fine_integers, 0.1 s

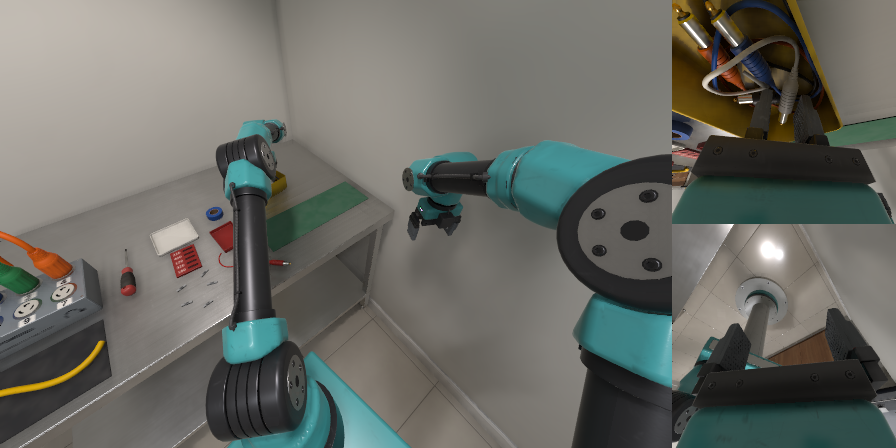R 551 158 150, 0 0 -100, 77 -64 0, 94. L 496 823 45, -5 -16 -99, 75 -66 7, 29. Camera 31 53 650, 53 46 -72, 65 -76 0
55076,15814,15008,-28468,-13286,1,9400,49552,82325,4541,27503,12352,-1676,2948

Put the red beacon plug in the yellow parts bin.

55078,15815,15009,-28468,-13286,1,9400,49547,82335,4541,27512,12334,-1675,2948
